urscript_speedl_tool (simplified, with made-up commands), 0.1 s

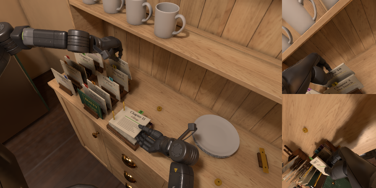R 23 640 367, -77 3 64, 12 99 9, 1, tips 14 37 124, 21 53 125, 5 52 124, -13 49 122, -27 50 109. L -86 497 637, 20 95 24, -60 31 -74, 0, tips 15 -40 123, 17 -55 125, 6 -45 62, -10 -43 56, -22 -42 51. Base. Camera 726, 2 76 65, 100 -3 0

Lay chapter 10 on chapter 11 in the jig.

right: speedl(in_tool([0.000, 0.000, -0.007, 0.00, 0.00, 0.00]), a=5)
right: rq_move(250)
right: set_thumb([0.001, -0.027, 0.005])
right: set_index([0.001, 0.017, 0.004])
right: set_middle([0.000, 0.011, 0.001])
right: set_ring([-0.001, 0.011, 0.000])
right: set_little([0.000, 0.010, 0.000])
left: speedl(in_tool([0.000, 0.017, -0.133, 0.61, -0.01, 0.00]), a=5)
left: rq_move(255)
left: set_thumb([0.000, 0.000, 0.000])
left: set_index([0.000, 0.000, 0.000])
left: set_middle([0.000, 0.000, 0.000])
left: set_ring([0.000, 0.000, 0.000])
left: set_little([0.000, 0.000, 0.000])
set_base([0.000, 0.000, 0.00])
